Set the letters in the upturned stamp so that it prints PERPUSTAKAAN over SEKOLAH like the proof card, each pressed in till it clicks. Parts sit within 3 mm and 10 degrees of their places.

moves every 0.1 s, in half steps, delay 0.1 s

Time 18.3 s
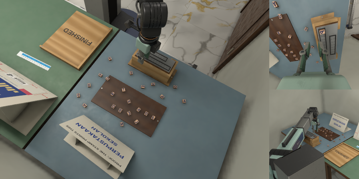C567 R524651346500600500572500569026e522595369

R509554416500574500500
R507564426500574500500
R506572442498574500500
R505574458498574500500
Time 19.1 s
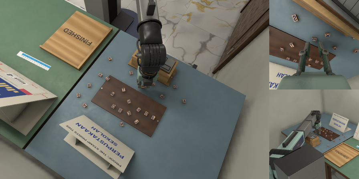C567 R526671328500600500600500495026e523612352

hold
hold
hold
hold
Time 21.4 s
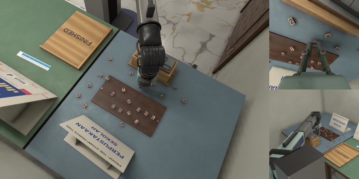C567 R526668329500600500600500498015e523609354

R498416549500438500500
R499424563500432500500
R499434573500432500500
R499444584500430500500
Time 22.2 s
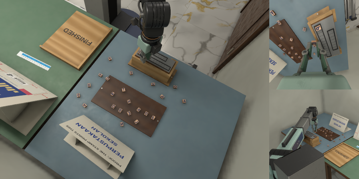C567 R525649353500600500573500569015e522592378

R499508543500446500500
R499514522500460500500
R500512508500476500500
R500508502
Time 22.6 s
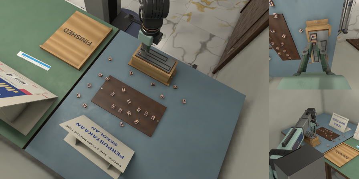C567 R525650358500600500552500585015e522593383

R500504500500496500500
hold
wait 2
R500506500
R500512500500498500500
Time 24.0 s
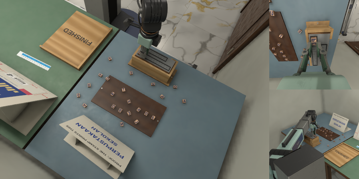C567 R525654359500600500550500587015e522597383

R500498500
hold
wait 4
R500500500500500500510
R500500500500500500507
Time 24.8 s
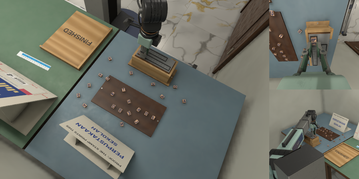C567 R525654359500600500550500587015e522597384

hold
hold
hold
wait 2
R498486500
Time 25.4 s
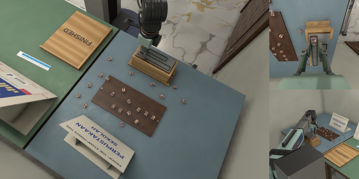C567 R525654359500600500550500587022e522597384

R493472496500498500504
R469470483500490500500
R439478469500478500500
R409498454500470500500
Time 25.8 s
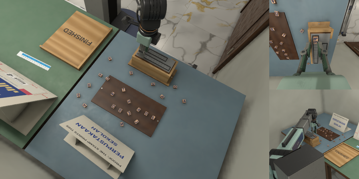C567 R521650357500600500546500589022e518593382

R393516447500468500500
R384530441500466500500
R382538440500466500500
R382542440500466500500
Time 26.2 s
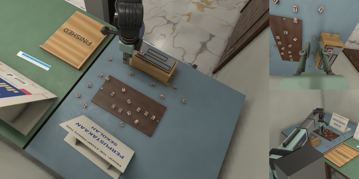C567 R502654347500600500528500596026e502596372

R384546441500466500500
R384550441500466502500
R385552443500466502500
R389554444500466502500
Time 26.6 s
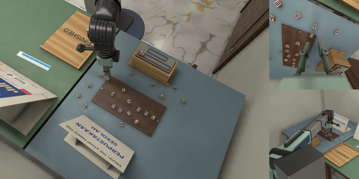C567 R483662338500600500508500600026e485603362

R398556450500466500500
R420552461500466500500
R448542475500468500500
R472530486500476502500
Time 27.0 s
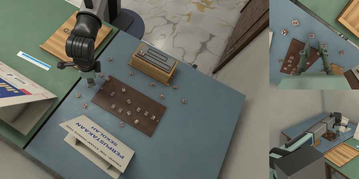C567 R468671331501600500488500599026e472611355

R489520494500484502500
hold
R500502500498496500500
hold
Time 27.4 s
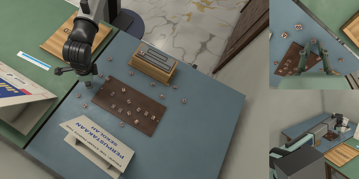C567 R467673330500600500481500598026e471613354

hold
R500500500500500500500
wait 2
R502512500500498500500
R502524500500496500500
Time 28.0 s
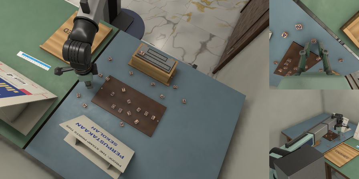C567 R467673330500600500481500598026e471614354

R502526498
R500520498
hold
hold
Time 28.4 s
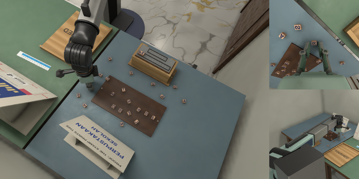C567 R467677330500600500479500598026e471617354

hold
R500500500500500500474
hold
hold
hold
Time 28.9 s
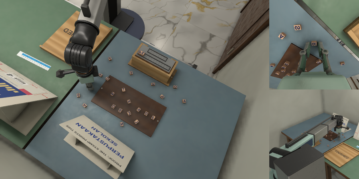C567 R467677330500600500479500598016e471617354

hold
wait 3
R502486502500502500500
R509470506500508500500
R532456515500516500500
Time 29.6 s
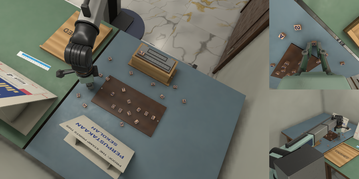C567 R467676330500600500480500598015e472615354

R560450527500524500500
R588446539500530500500
R604442548500532500500
R616442553500532500500
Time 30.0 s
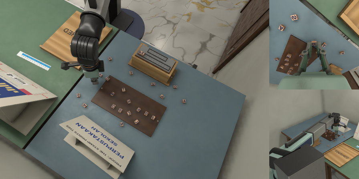C567 R477668334500600500494500600015e483607360

R620442554500532500500
R623444557502532498500
R623448557500532498500
R623450557500532498500
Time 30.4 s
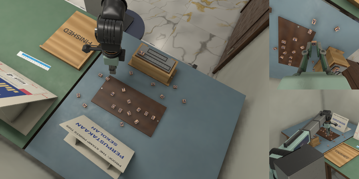C567 R497658343500600500512500599015e501599369

R623454557500534500500
R620462554500534500500
R612470550500534500500
R587490541500532498500
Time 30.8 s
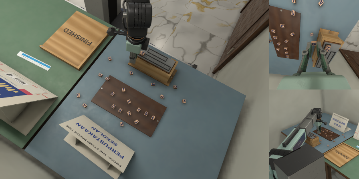C567 R518650352499600499531501595015e518593378

R559506529500530498500
R532514515500524498500
R513514505500516498500
hold
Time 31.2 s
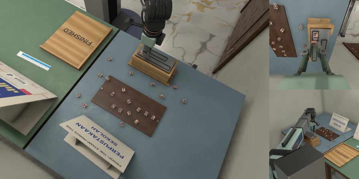C567 R528651357500600500546500589015e525594382

R502504500500504500500
hold
hold
hold
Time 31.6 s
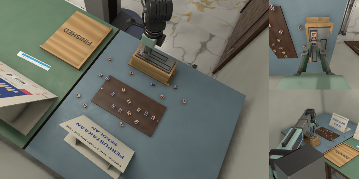C567 R528652357500600500549500587015e525594382

R500506500
R500512500
R500518502500502500500
R498520502
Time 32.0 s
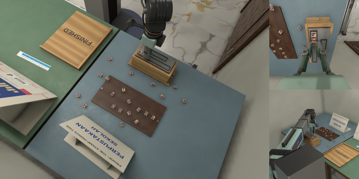C567 R528653357500600500549500587015e525596382

R498522502
R498522500
R498518500
hold
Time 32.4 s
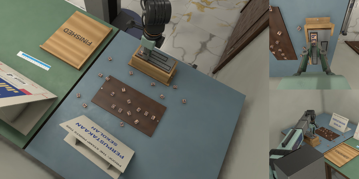C567 R528655357500600499550501587015e525598382

R498508500
R498500500
R498498500
hold
hold
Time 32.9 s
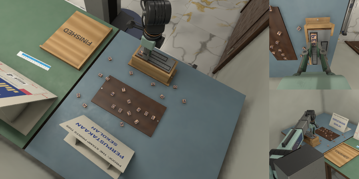C567 R528655357500600500550500587015e524597382

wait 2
R502500500500500500510
R502502500500500500507
hold
R500502500
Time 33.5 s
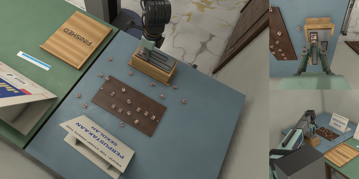C567 R528655357500600500550500587022e525598382

hold
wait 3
R500486498
R504472491500498500504
R520468465500486500500
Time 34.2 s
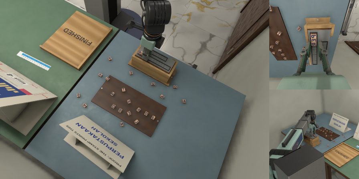C567 R528654357500600500550500587022e525596382

R537474438500472500500
R554486409502450500500
R564500391502434500500
R567516383500422500500
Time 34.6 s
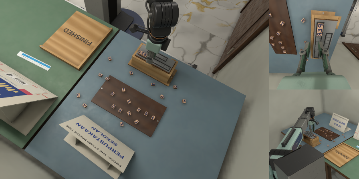C567 R534650347500600500533500595026e531593369

R567534383500418500500
R563558393500416500500
R555576405500416500500
R539586431498416498500
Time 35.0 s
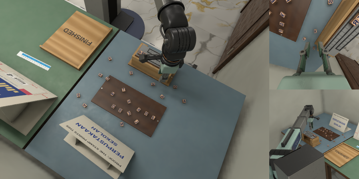C567 R545657327499600501486499599026e541600350

R526584456498416498500
R512568480498426500500
R506550491500440500500
R502530498500458500500
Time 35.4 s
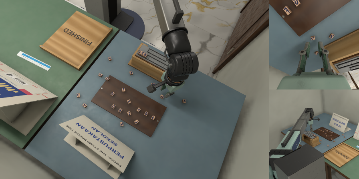C567 R549670320500600500443500582026e544611344

R500518500500476500500
R500510500
R500504500500496500500
hold
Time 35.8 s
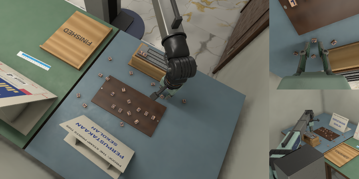C567 R549673320500600500432500573026e544613344

hold
hold
R498512500
R498524500500498500500
R498526500
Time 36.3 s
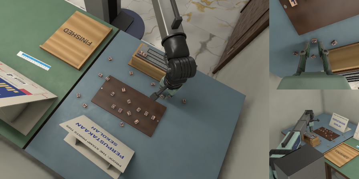C567 R549674320500600500432500573026e544615344

R498518500
hold
R500504500
R500502500500500500474
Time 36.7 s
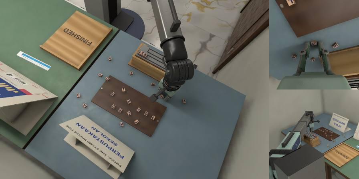C567 R549677320500600500431500572026e544617344

hold
hold
hold
hold
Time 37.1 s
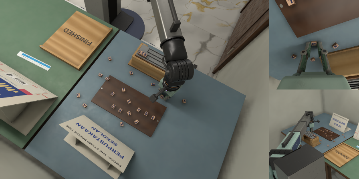C567 R549677320500600500431500572015e544617344

hold
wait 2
R500484500500502500500
R500466502500508500500
R496438507500522500500
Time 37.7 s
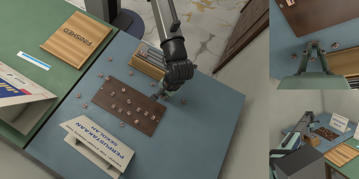C567 R549676320500600500431500573015e544615344

R492416517500538500500
R482402537500556500500
R469398559500568500500
R458408581500576500500
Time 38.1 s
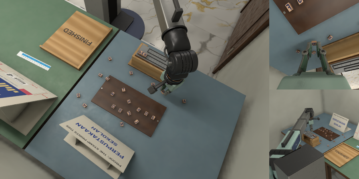C567 R547662323500600500450500587015e541602349

R449424598500580500500
R444446609500580500500
R441464614500580500500
R445482605500580500500
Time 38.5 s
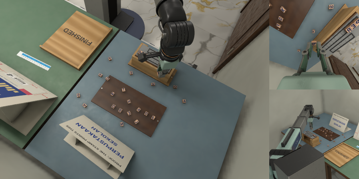C567 R539650340500600500493500600015e533592367

R455498589502580500500
R469510561502572500500
R480518539502560500500
R490518518500540500500
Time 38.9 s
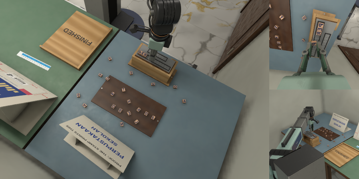C567 R532649354500600500537500593015e528593379

R494514507500524500500
hold
hold
hold
